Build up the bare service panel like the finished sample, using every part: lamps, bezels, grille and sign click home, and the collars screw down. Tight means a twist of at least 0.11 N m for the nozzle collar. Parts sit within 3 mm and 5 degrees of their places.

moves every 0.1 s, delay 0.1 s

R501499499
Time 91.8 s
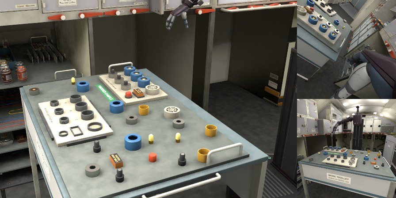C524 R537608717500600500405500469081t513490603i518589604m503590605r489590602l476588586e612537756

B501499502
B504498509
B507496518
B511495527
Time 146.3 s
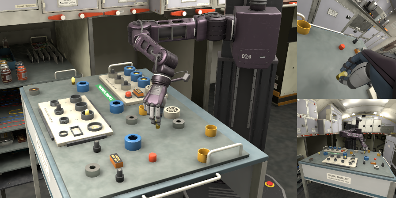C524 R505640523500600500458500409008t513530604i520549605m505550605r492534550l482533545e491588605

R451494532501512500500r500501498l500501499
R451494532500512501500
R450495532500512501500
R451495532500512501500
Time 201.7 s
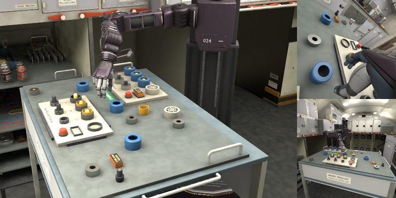C524 R462637574500600500470500405052t513507604i520571605m505572605r492533556l482533550e461592664

R556507487500485500500
R554508488500485500500
R551509488500485500500
R544510490500486500500
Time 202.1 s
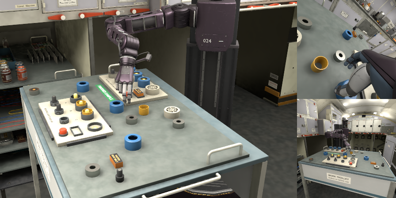C524 R483640568499600500490500400052t513507604i520571605m505572605r492533556l482533550e463594657

R535511492500488500500
R523509496500491500500
R511505499
hold
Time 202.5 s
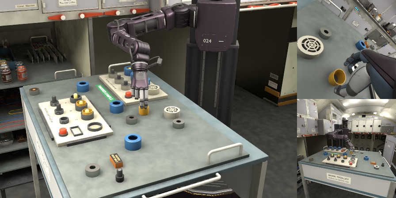C524 R495644566499600500505500400052t513507604i520571605m505572605r492533556l482533550e466597650

hold
hold
hold
R500508500t500507500i500495500m500495500
R500514500500500499500
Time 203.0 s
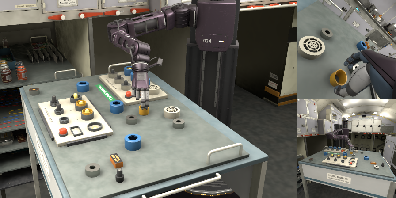C524 R495645566499600500505500400052t513507604i520571605m505572605r492533556l482533550e466598650

R500512500i500495500m500495500
Rt500504500i500495500m500495500
R501501501t500504500i500495500m500495500
Ri500495500m500495500
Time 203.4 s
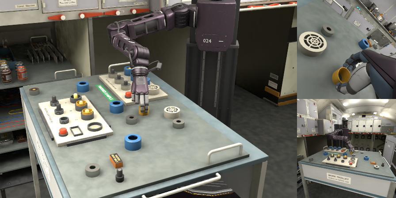C524 R495649565500600500506500400038t513514604i520564605m505565605r492533556l482533550e466599650

Rt500503500i500495500m500495500
Rt500499500i500501500m500495500
Rt500502500i500499500m501500500
R500498500t500508499i500497499m500499499r500500499l500500499
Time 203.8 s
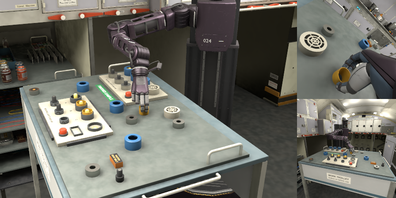C524 R495649566500600500506500400034t513514604i520562605m505561605r492533556l482533550e466599650

R498490501500502500500t500512498i500495499m500498499r500500497l500500498
R493482503500504500500t500508499i500496499l501500498
R480478507500509500500t501508499i499495499m500496499l501500498
R467479510500512501500m500495499r500500498l501500498
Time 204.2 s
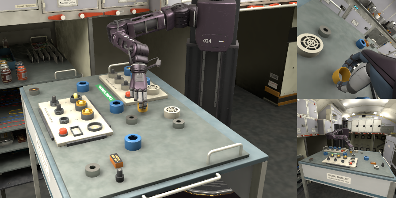C524 R493645566500600500502500400032t512517604i520561605m505562605r492533553l482533548e466598651

R455481513500515501500t501509499r500500498l500500498
R450484515500516500500r500500498l500500498
R447487515500517500500m500496499r500500498l500500498
R447490516500516500500r500500498e493489522
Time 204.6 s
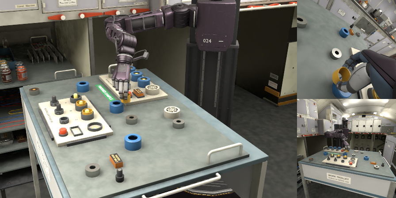C524 R475638571500600500481500402032t513517605i520561605m505561605r492533551l482533546e462594659

R446491516500516501500t501509498r500501498l500501498
R446492516500516501500
R446494516500517500500
R447496515500516500500t501510498i500494499r499501499l500501499
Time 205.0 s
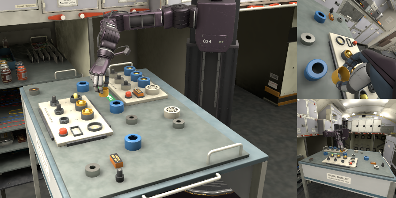C524 R453635577500600500460500408031t513517604i520561605m505560605r492534548l482534544e460591666

R449497515500516501500t501512498i500493499m500496499
R453499514500516501500
R462502511500514501500i499493499r500501499
R472505508500512501500t501511498
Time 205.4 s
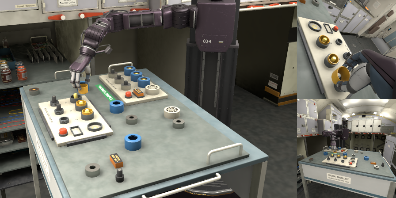C524 R433634583500600500441500419031t513518604i521561605m505560605r491535548l482535543e460590669

R485504505500507501500
R495502502
hold
R502499500500500500500
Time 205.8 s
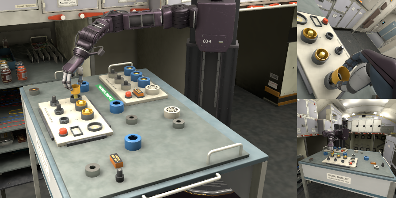C524 R427636585500600500434500425031t513518604i520561605m505560605r492536547l482535543e460591668

hold
R501502501499500500500
R500508502497500499500
R500510503497500499500
R500508502
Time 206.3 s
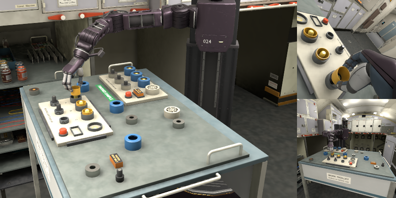C524 R427638585501600498434499425031t513518604i520561605m505560605r492536547l482535543e460591669

R501505501
R501504500
R501507500
R501512500
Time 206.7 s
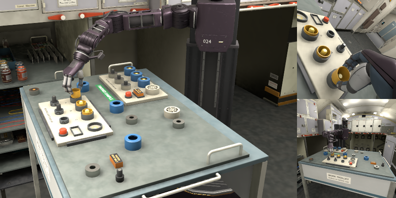C524 R427640585501600497434498425031t513518604i520561605m505560605r492536547l482535543e460592670

R501512500
hold
hold
hold
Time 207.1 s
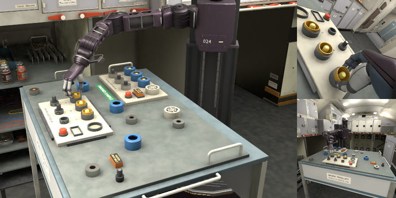C524 R427644585501600497434498425031t513517604i520561605m505560605r492536547l482535543e460593669

hold
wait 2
R502499501
hold
hold
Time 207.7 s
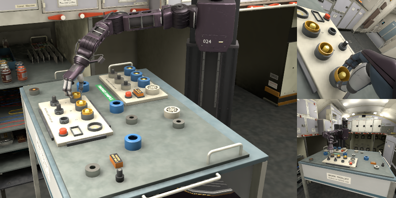C524 R427644585501600497434498425031t513518604i520561605m505560605r492536547l482535543e460593669

hold
Rt501506499i499496499m500498499
R501498500t501500500i500499500m500499500
Rt500498500i500502500m500502500
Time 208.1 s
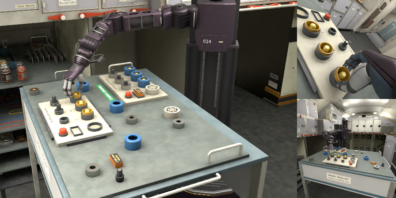C524 R427644585501600497434498425031t513517604i520562605m505561605r492536547l482535543e460593669

R501497501t500496500i500504500m500504500
R502490505t500490500i500511500m500511500r500500501l500500501
R502483512t500482500i500517500m500518500r500497503l501498502
R502485527500499500500t500486500i500513500r500499505l500498504
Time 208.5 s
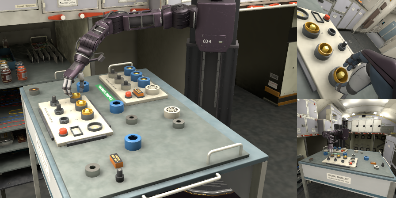C524 R427641586501600497434498425047t513510605i520570606m505568605r492535548l482535543e460592670

R502492542501499500500r500499503l500499503
R503498552r500500502
R503501554502499500500r500500502l500501503
R504504551
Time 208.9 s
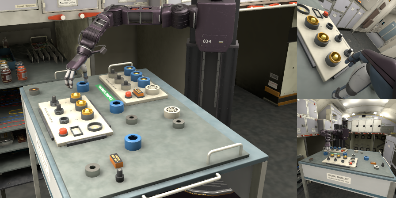C524 R428639603500600498435499424069t513499605i520580605m505580605r492534552l482533547e459587685

R503507546501498500500r500500502l500500501
R503509538501499500500r500500502l500500501
R502510527501499500500
R502507515l501499501
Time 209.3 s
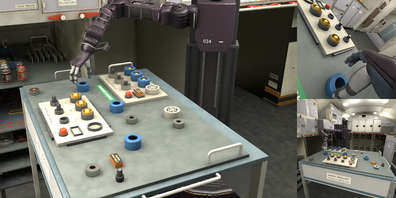C524 R428642620500600499436499423069t513498604i520580605m505580605r492534554l482534549e462580700

Rr500500501
hold
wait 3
R500500499
hold
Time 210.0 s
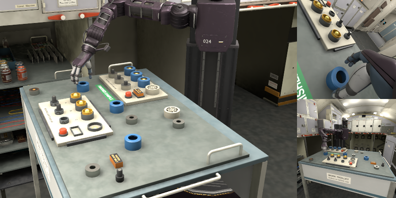C524 R429643623500600500437500423069t513498604i520580605m505580605r492534555l482533550e462578703

hold
hold
R501511500t500505500i500496500m500495500
R500520500
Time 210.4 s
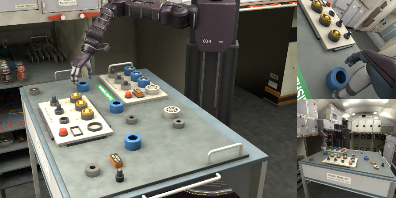C524 R428643623500600500437500423069t513498604i520580605m505580605r492534555l482533550e462579702

R500517499t500505500i500496500m500495500
R500507499t500505500i500496500m500495500
Rt499505500i500496500m500495500
Rt499505500i500496500m500495500
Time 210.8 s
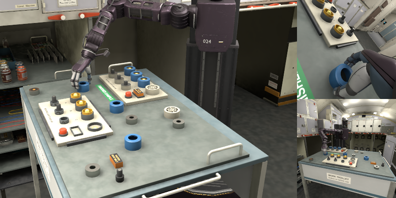C524 R428649623500600500437500423058t513504605i520575605m505574605r492534555l482533550e462580701

Rt500504500i500496500m500495500
Rt500499500i500495500m500500501
Ri500495500m500501500
R501498499t500501500i500501500m500499500
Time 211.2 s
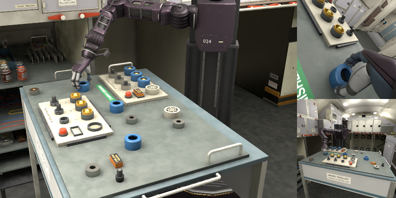C524 R428649623500600500437500423051t513506605i520569605m505571606r492534555l482533550e462580701

R501491496t501509500i500499500m500496499r500500499
R501482490t501516499i499495500m500492499r500500498l500500498
R501477477501501500500t501519498i499490499m500491498r500500497
R500477463m500490498
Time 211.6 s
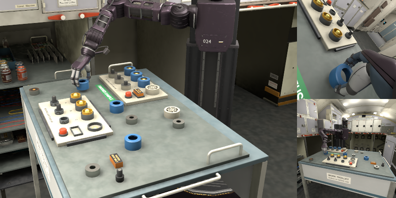C524 R428644620500600500436500423048t513509605i520569606m505570605r492534554l482533549e462580700

R500480450500501500500t501519498i499489499m500489498r500500498l501500498
R500483445500501501500t501519497i499490499r500500498
R500486446500501501500m500490498r500500498l501500498e496517451
R501489450e499512452
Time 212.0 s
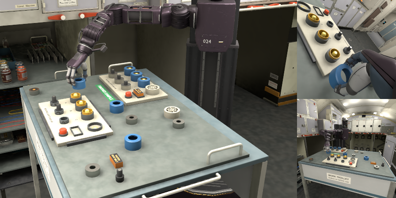C524 R427637601500600501435501424047t513509605i520568605m505569605r492533551l483533547e459586687

R501494457499501500500r500500498l500500498
R501500467500501501500
R501502482500501501500
Rt500519497r500501498l500501499
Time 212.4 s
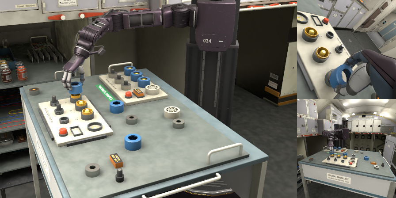C524 R427636585500600501434501425047t513509604i520568605m505569605r492533549l483533545e459590670

hold
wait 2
Ri499492499r499501499l500501499
hold
R501499501
